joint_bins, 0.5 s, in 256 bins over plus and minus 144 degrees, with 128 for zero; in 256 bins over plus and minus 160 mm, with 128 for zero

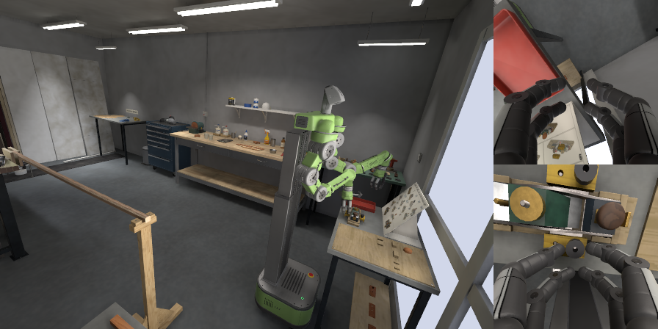R joints -61 -31 62 78 122 134 -90, 275 89 46, 14 -2 -99, 15 -99 4, 26, tips 18 -21 146, 18 20 145, -18 11 146, -18 -9 146. L joints 38 1 58 58 108 162 -53, 442 476 135, 0 0 -100, 54 84 -1, 26, tips 18 21 146, 18 -21 147, -18 -21 147, -18 21 147. Torso joints 802. Base. Camera 278 -1432 766, -44 84 -32, 87 49 8

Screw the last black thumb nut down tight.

128 127 131 125 127 128 119 61 128 129 129 128 126 129 128 132 128 128 123 128 128 128 128 128 128 128 128 52 128 128 128 128 128 128 128 128 128 128 128 128 128 128 128 128
